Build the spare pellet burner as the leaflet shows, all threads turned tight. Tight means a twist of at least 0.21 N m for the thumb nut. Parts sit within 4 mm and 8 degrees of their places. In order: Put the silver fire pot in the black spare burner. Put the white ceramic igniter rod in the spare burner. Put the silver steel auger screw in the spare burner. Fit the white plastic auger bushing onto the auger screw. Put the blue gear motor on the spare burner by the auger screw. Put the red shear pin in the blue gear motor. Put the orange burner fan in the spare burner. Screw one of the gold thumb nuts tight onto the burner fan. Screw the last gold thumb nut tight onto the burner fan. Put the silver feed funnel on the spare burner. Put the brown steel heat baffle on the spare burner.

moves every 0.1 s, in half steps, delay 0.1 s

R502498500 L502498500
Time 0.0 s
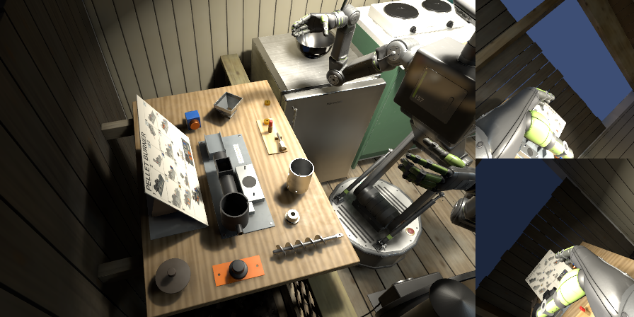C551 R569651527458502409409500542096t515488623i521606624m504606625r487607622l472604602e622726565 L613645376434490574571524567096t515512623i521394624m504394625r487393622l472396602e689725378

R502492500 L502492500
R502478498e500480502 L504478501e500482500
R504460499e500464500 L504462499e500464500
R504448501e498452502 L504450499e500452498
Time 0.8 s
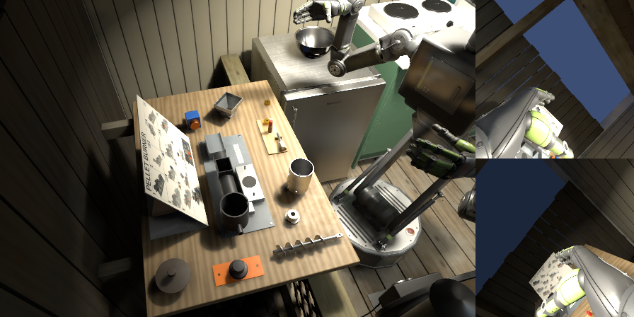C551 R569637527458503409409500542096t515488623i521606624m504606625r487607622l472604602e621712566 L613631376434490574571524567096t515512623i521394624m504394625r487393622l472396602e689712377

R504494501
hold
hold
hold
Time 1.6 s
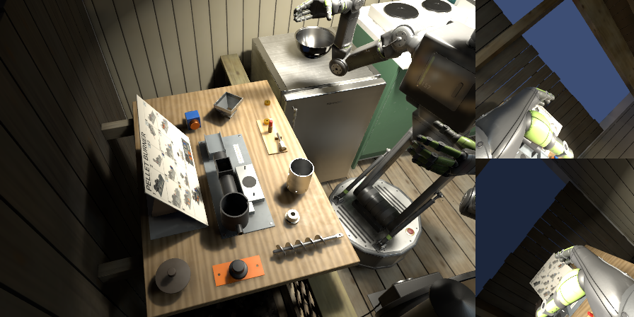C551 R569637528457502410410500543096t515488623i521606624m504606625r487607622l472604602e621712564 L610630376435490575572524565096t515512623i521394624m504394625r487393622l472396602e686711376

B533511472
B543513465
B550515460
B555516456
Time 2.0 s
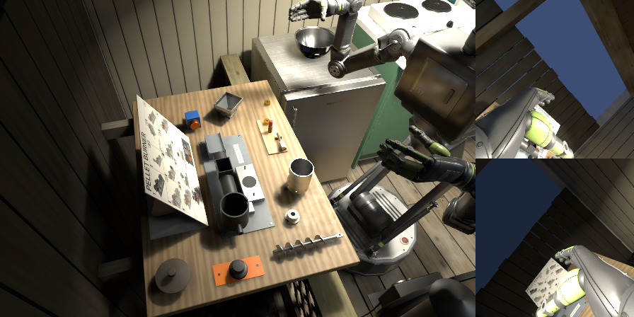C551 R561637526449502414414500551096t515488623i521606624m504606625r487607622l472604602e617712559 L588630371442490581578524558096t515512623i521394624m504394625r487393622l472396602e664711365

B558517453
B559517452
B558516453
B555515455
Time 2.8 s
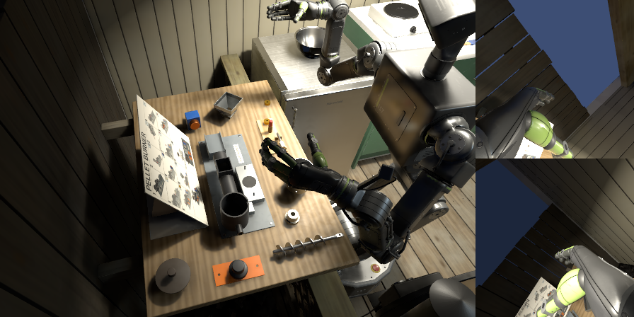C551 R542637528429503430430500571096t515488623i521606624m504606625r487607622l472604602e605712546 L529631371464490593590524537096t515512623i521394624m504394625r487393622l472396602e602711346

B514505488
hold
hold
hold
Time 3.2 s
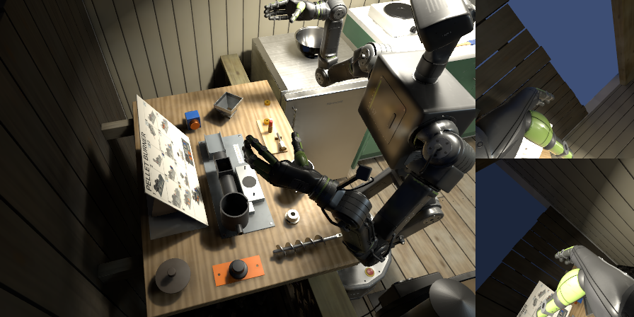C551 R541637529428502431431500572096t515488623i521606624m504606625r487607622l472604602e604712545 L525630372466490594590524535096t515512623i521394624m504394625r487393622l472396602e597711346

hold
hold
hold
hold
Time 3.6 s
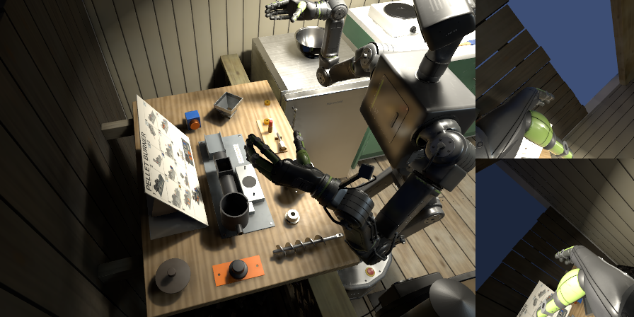C551 R541637529428503431431500572096t515488623i521606624m504606625r487607622l472604602e604712545 L525631372466490593590524535096t515512623i521394624m504394625r487393622l472396602e597711346

hold
hold
hold
E505503
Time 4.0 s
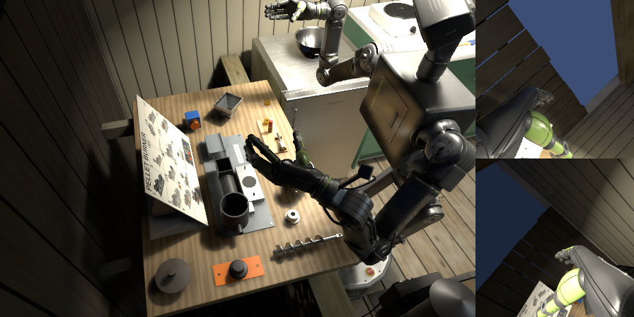C551 R541637529428502431431500573096t515488623i521606624m504606625r487607622l472604602e604712545 L525630372466490593590524535096t515512623i521394624m504394625r487393622l472396602e596711346

E525516
E552532
E570543
E566541
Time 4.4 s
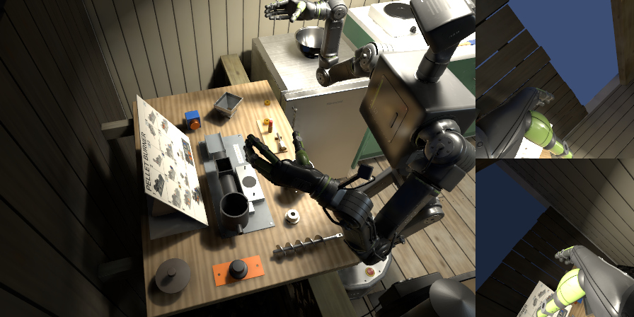C551 R541637529428503431431500572096t515488623i521606624m504606625r487607622l472604602e604712545 L525630372466490593590524535096t515512623i521394624m504394625r487393622l472396602e596711346

E544527
hold
hold
hold
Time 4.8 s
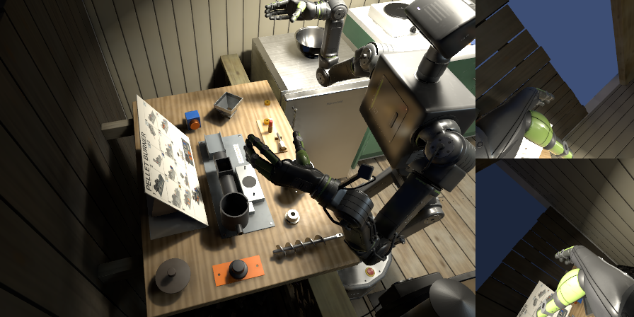C551 R541637529428503431431500572096t515488623i521606624m504606625r487607622l472604602e604712545 L525630372466490593590524535096t515512623i521394624m504394625r487393622l472396602e596711346

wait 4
Rr500497501
Ri501500500m501500500r500476499l501488505
Ri502500500m502500500r501442481l504457504
Rr502440455l507437481
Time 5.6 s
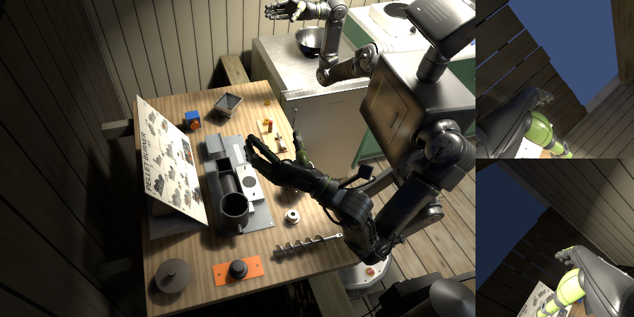C551 R541637529428502431431500572096t515488623i522605624m505606625r487578620l473588608e604712545 L525630372466490593590524535096t515512623i521394624m504394625r487393622l472396602e596711346

Ri502500500r503461449l506450456
Rr502488467l503478458
Rr501499489l500499477
Rr500500498l500500494
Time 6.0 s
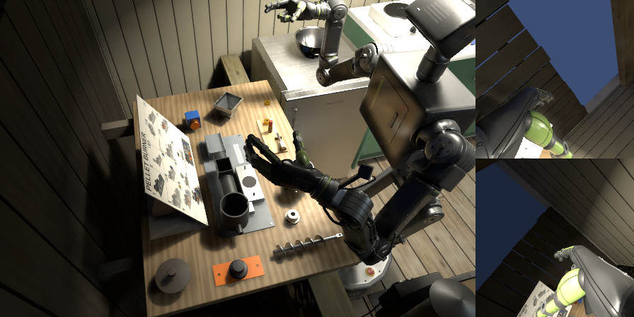C551 R541637529428502431431500572096t515488623i524605624m506606625r490539571l479538566e604712545 L525630372466490593590524535096t515512623i521394624m504394625r487393622l472396602e596711346

R502498496502498500500t500501500i500497501m500499500r500501495l500500495 L502500496500498500500
R503502492504496502500t500507502i500495502m500497501 L501508492498494496500
R504508482509490507500t500501500i500498501m500499500 L498522484497486492500
R507516469519480510500t500501500m500498500 L495542471496474483500
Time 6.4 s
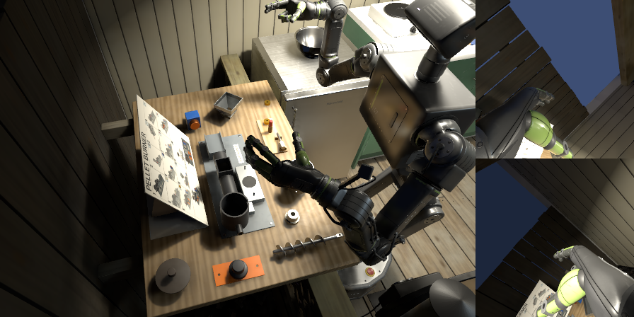C551 R541637528429503430429498571096t515491624i524602625m506605626r490540566l478539560e604713543 L524632371463492592590522538096t515512623i521394624m504394625r487393622l472396602e598712345

R508522457525472512500 L490560459492464477500
R507528444530464517500 L487570452491456473500
R508534435534460519500 L485576450489454471500
R509538427536460520500 L483578450489452471500
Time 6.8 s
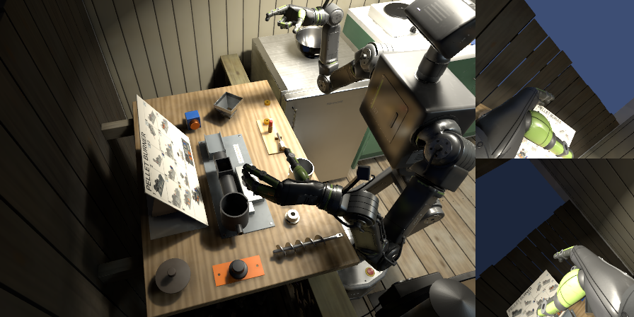C551 R543645515449513415416474547096t515491624i524603625m506604625r490540566l478539559e605719536 L520648360435508576576508564096t515512623i521394624m504394625r487393622l472396602e606716343

R510542423536460520500 L483578450489452471500
R510544419536460520500e497518470 L481578450491452471500
R512544415536460520500e491514473 L481576450489450471500
R513544413536460520500 L479578452489450469500
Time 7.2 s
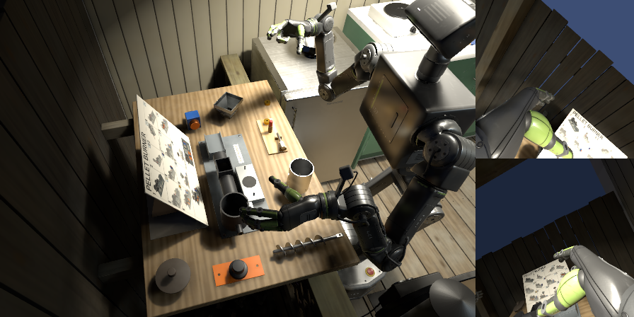C551 R545654500469528409412455516096t515491623i524603625m506604625r490540566l478539559e605723530 L516664350418526551553500585096t515512623i521394624m504394625r487393622l472396602e609719345

R510544415536458520500 L479576452491452471500
R510542415536458520500 L480570456491456473500
R513542413536460520500 L484560462490462475500
R513544413536462522500e471492493 L489540473494474483500
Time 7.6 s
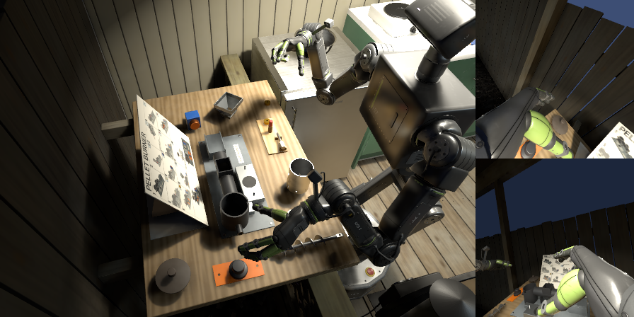C551 R549665479494552415423443471096t515491623i524603625m506604625r490540566l478539559e602723529 L510683338415549517519499598096t515512623i521394624m504394625r487393622l472396602e605719350

R513542413536460522500e461488492 L494522483497484492500
R513542411536460520500e452482493 L499510492498492496500
R515542411536460520500e444478493
R515542411536462520500e439476486
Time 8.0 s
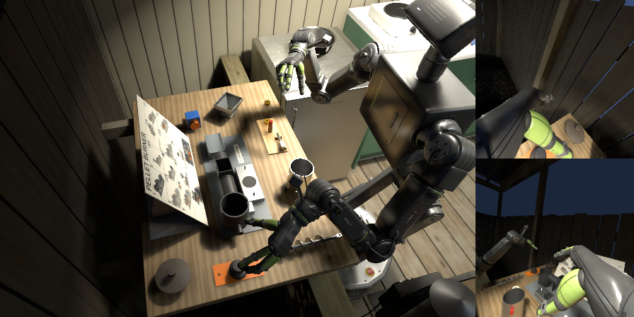C551 R552675462507570429443445440096t515491623i524603625m506604625r490540566l478539559e592720527 L509686336416553510511500599096t515512623i521394624m504394625r487393622l472396602e604719351

R513542411536462520500e432474475
R513542409536462520500e429472463
R513542409536460520500e428472451
R515542411536460522500e429470441
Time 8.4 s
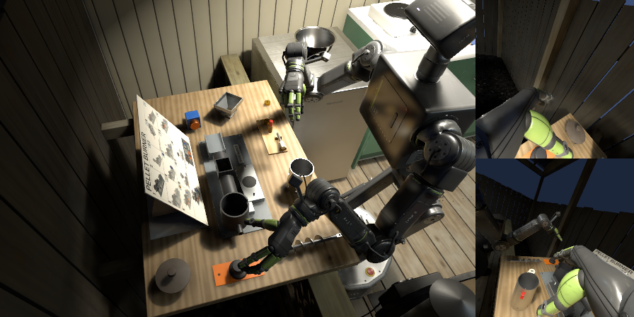C551 R555686442513589457477461411096t515491623i524603625m506604625r490540566l478539559e578714519 L509686336416553510511500599096t515512623i521394624m504394625r487393622l472396602e604719351

R514542415534462521500e434468433
R514540419534462519500e439466428
R513538427534462519500e447464426
R510534437530466519500
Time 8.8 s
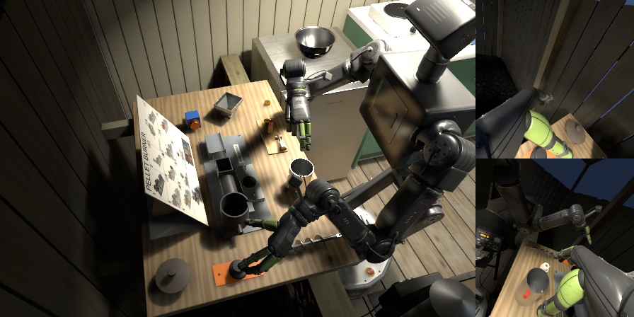C551 R558695427509598482506481402096t515491623i524603625m506604625r490540566l478539559e565707504 L509686335416553510511500599096t515512623i521394624m504394625r487393622l472396602e604719351

R509526451525472516500e462460452
R507516469517482510500e470464475
R506510484510490505500e481474490
R505504494504496502500
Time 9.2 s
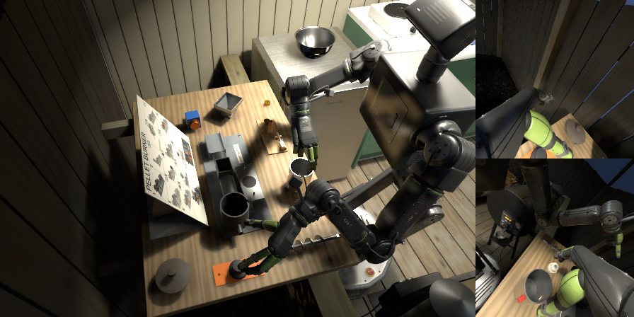C551 R559700418501600500525499403096t515491623i524603625m506604625r490540566l478539559e559700497 L509687335416553510511500599096t515512623i521394624m504394625r487393622l472396602e604719351

R502498500500498502500
hold
R502498502
hold
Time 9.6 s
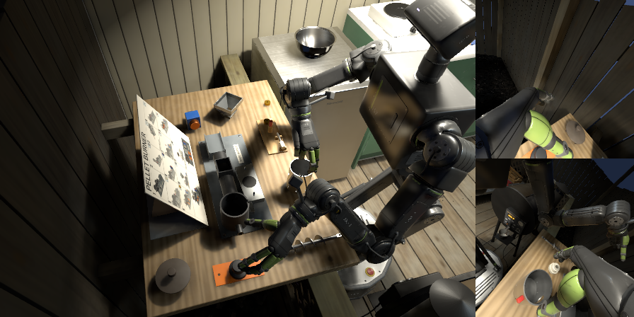C551 R559701417500600500526500404096t515491623i524603625m506604625r490540566l478539559e558699496 L509686335416553510512500599096t515512623i521394624m504394625r487393622l472396602e604719351

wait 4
R504496504 L504494504
hold
hold
R502500502
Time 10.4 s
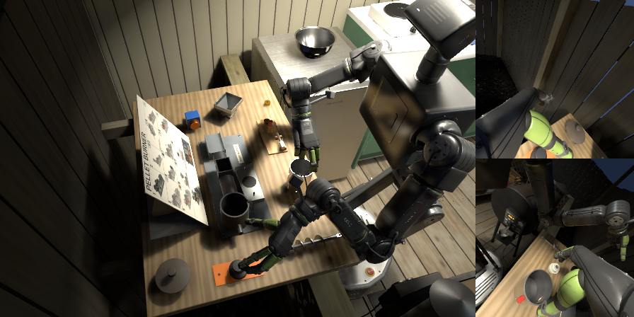C551 R560700417500600500526500404096t515491623i524603625m506604625r490540566l478539559e558699497 L510686336416553510512500599096t515512623i521394624m504394625r487393622l472396602e604719351

R502508504
R501522506502502500500
R499540508
R499554508502502500500
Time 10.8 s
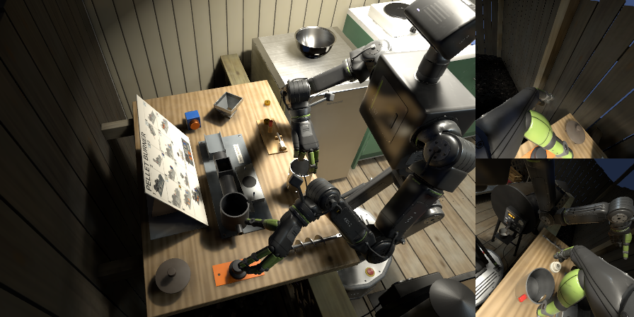C551 R559707418500600501525501403096t515491623i524603625m506604625r490540566l478539559e560702499 L510686336416553510512500599096t515512623i521394624m504394625r487393622l472396602e604719351

R499554508
R501544506
R502528502
R502516502
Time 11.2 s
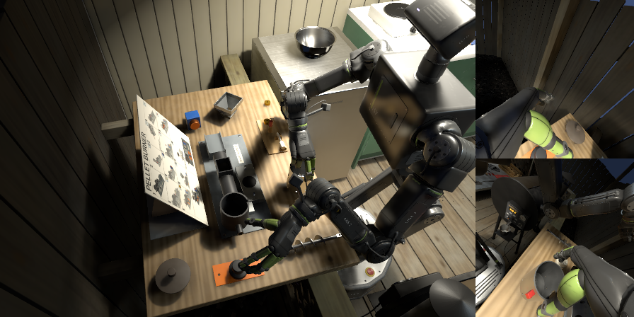C551 R559715419500600502525502403096t515491623i524603625m506604625r490540566l478539559e564706502 L510686336416553510512500599096t515512623i521394624m504394625r487393622l472396602e604719351

hold
hold
hold
Rt500515501i500490500m500489500
hold
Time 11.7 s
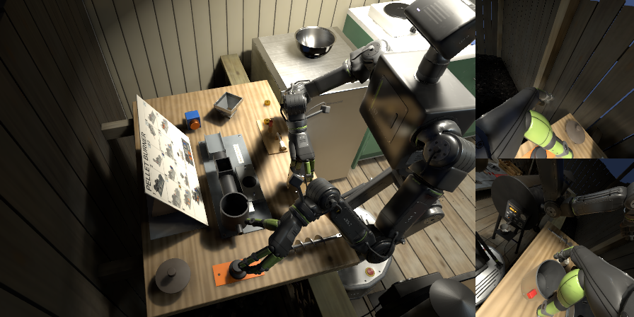C551 R559716419500600502525502403096t515491624i524602625m506603625r490540566l478539559e564707503 L510686336416553510512500599096t515512623i521394624m504394625r487393622l472396602e604719351

Rt500513500i500490499m500489499
Rt500499500i500495500m501488500
Rt500508501i499497501m500497500
Rt501526499i499491501m500491499r500500498l501501498
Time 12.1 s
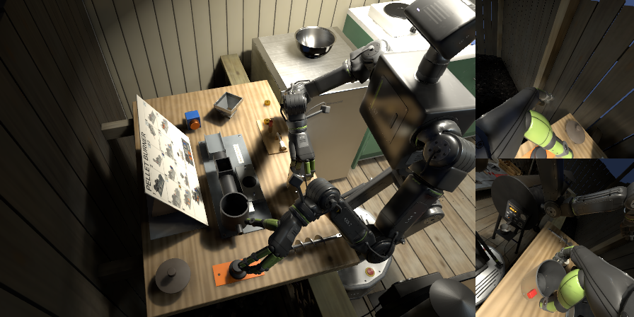C551 R559716419500600502525502403077t515499624i524592625m506591625r490540566l478539559e564707503 L510686336416553510512500599096t515512623i521394624m504394625r487393622l472396602e604719351

R502498502t502544494i499485500m500486498r500500497
Rt503544493i499481500m500481498r500500497l501500497
Rt503543492i499478499m500478497r500500497l500500498
Rr500500497l500500498
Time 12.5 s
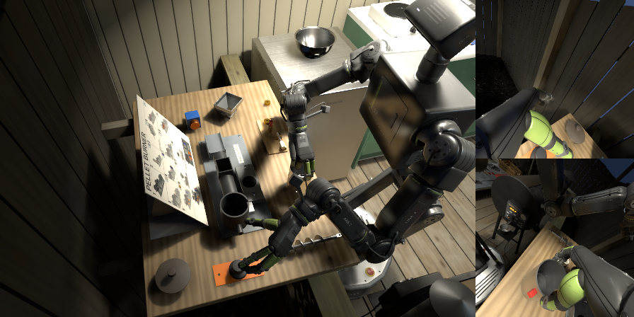C551 R559716419500600502525502403074t515504625i524593626m506593625r490540563l479540557e564707503 L510686336416553510512500599096t515512623i521394624m504394625r487393622l472396602e604719351

R502494500r500500497l500500498
R500488500r500500497l501501498
R494472497500504500500
R481450490500508500500r500501497l500501498
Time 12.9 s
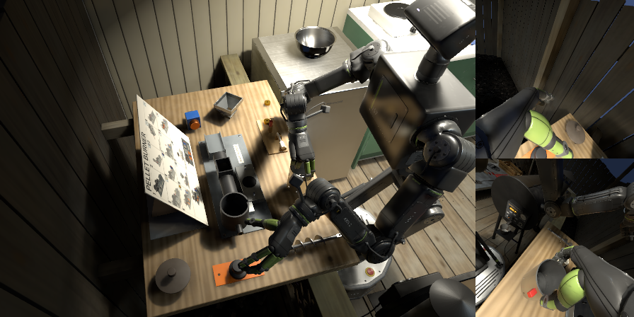C551 R558714419500600502524502403073t515504625i524593625m506593625r490540559l479540554e563706502 L510686336416553510512500599096t515512623i521394624m504394625r487393622l472396602e604719351

R466428479500512500500
R453416469500516500500e455438463
R445412465498520500500r499501499l500501498e448410477
R439410462498522500500e449396483
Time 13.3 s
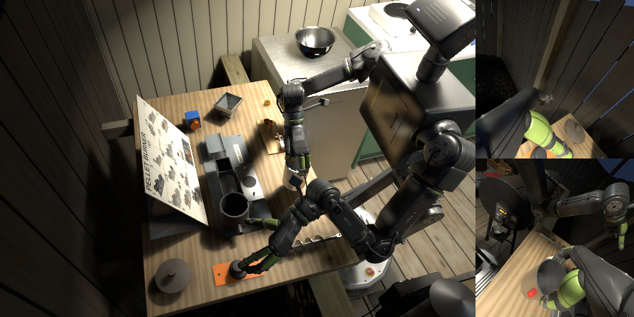C551 R549698412501600502513502401073t515504625i524593625m506593625r490541557l479541552e554692495 L510686335416553510511500599096t515512623i521394624m504394625r487393622l472396602e604719351

R439410462500522502500e458396480
R439412462500524502500r500502499e469406469
R433424461498526500500
R426442455498530500500
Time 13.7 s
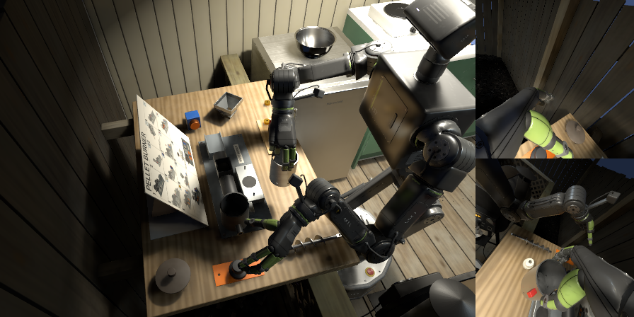C551 R537682404501600502497502400073t515504625i524593625m506593625r490542556l478542551e547672488 L510686336416553510511500599096t515512623i521394624m504394625r487393622l472396602e604719351

R420464452500534502500
R415482449500542502500
R414500451500548502500
R420516454500552504500e506466454
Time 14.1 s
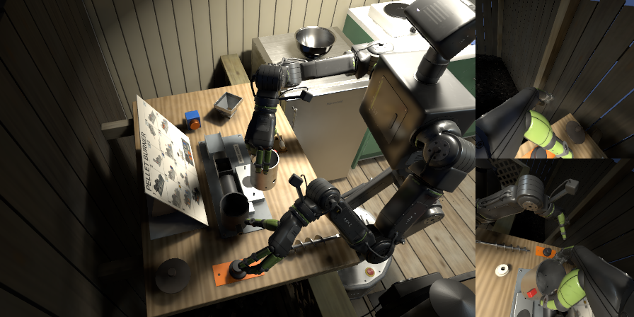C551 R519676393502600502470502405073t515504625i524593625m506593625r490543556l478542551e547663476 L510686335416553510511500599096t515512623i521394624m504394625r487393622l472396602e604719351

R431532461498554504500e505466470
R441546470498554504500e505474472
R456550482500546502500e504484476
R471538489500530502500e504488480
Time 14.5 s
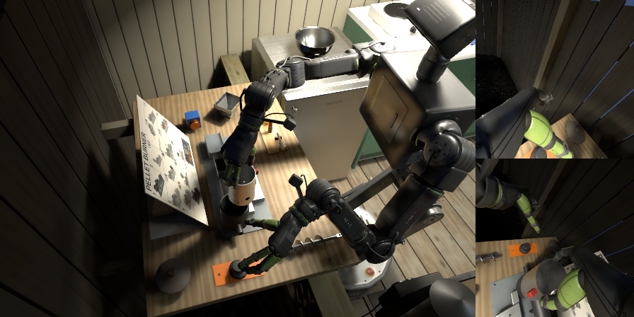C551 R505685385501600502436502423073t515504625i524593625m506593625r490543556l478542551e549657470 L510686335416553510511500599096t515512623i521394624m504394625r487393622l472396602e604719351

R486520495498516502500e503490488 Le498496500
R496506500
R502500504500502500500
hold
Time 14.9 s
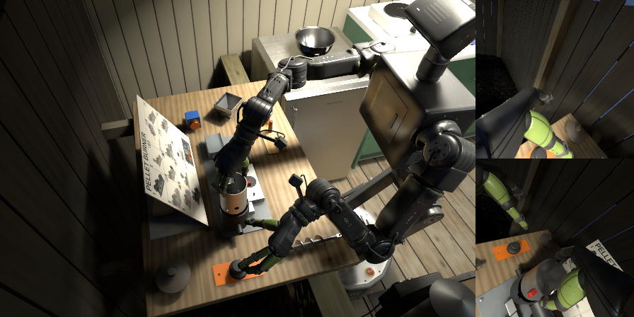C551 R501689383501600501428501430073t515504625i524593625m506593625r490543556l478542551e549656469 L510686336416553510512500599096t515512623i521394624m504394625r487393622l472396602e604719351

hold
hold
hold
hold
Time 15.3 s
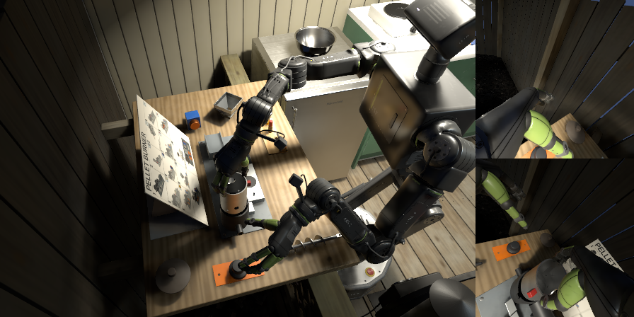C551 R501689383501600501428502430073t515504625i524593625m506593625r490543556l478542551e549656469 L510686335416553510512500599096t515512623i521394624m504394625r487393622l472396602e604719351

R504498502
R506502503e500496502 Le498500498
R508504505500502502500e498494502
R506504505e500494504
R504506504500500500500e500494500
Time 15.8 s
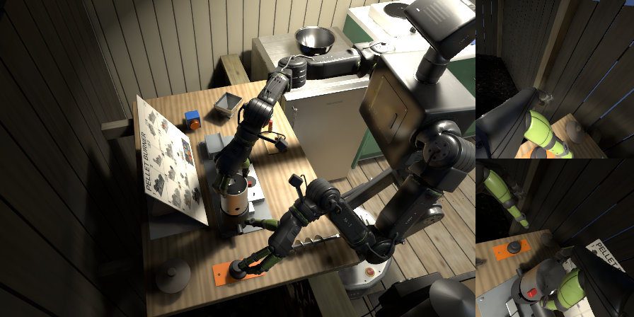C551 R502690383500600501428501431073t515504625i524593625m506593625r490543556l478542551e549655470 L510686335416553510511500599096t515512623i521394624m504394625r487393622l472396602e604719351

R504508502e500492498
R502508504e500498498
R504506502e500496498
R504504502e500498496
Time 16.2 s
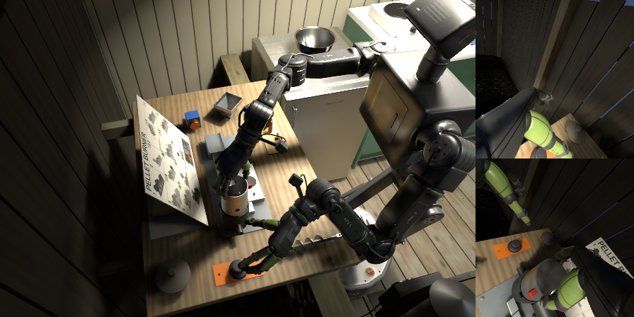C551 R502693383501600502428502431073t515504625i524593625m506593625r490543556l478542551e549654470 L510686335416553510511500599096t515512623i521394624m504394625r487393622l472396602e604719351

Re500494496
Ri497477500
hold
hold
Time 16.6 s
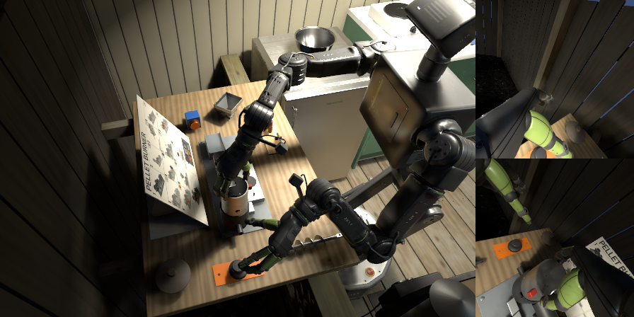C551 R502694383501600502428502431074t515505625i524593625m506593625r490543556l478542551e549653471 L510686335416553510511500599096t515512623i521394624m504394625r487393622l472396602e605718351

hold
hold
R504494504
hold
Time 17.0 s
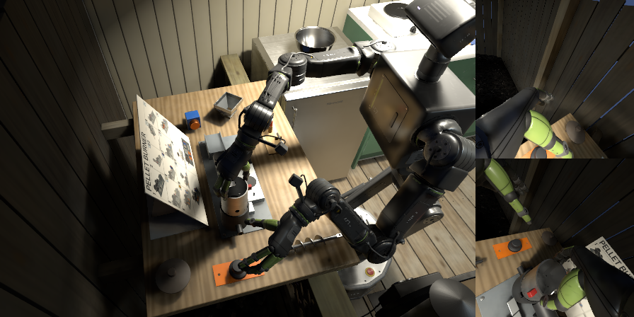C551 R502694383501600502428501431074t515505625i523593626m506593625r490543556l478542551e548653471 L510686335416553510512500599096t515512623i521394624m504394625r487393622l472396602e605719351

R502494504
hold
hold
R504502502
R504514502e500498498
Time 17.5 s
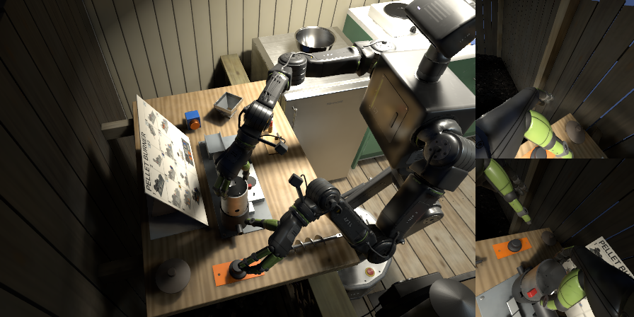C551 R502693383501600502428501431074t515505625i523593626m506593625r490543556l478542551e548653471 L510686336416553510512500599096t515512623i521394624m504394625r487393622l472396602e605719351

R504532502e500502500
R504546504e500516502
R504556504e500528500
R502554504
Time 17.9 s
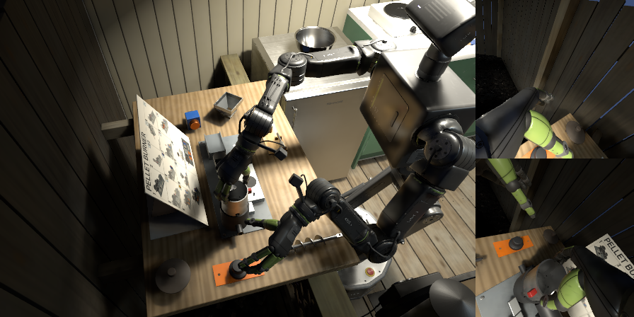C551 R502702383500600502428501431074t516505625i523593626m506593625r490543556l478542551e548656472 L510686335416553510511500599096t515512623i521394624m504394625r487393622l472396602e605719351

R502538502
R504526502
R504520502
R504516502
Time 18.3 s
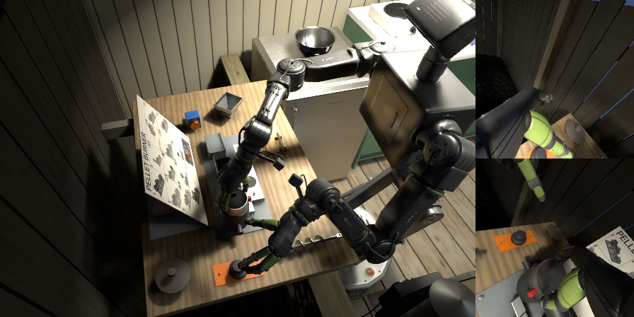C551 R502711383500600502428501431074t516505625i523593626m506593625r490543556l478542551e548660472 L510686335416553510512500599096t515512623i521394624m504394625r487393622l472396602e605719351

R502514504
R502512502
R502506502
R504498502
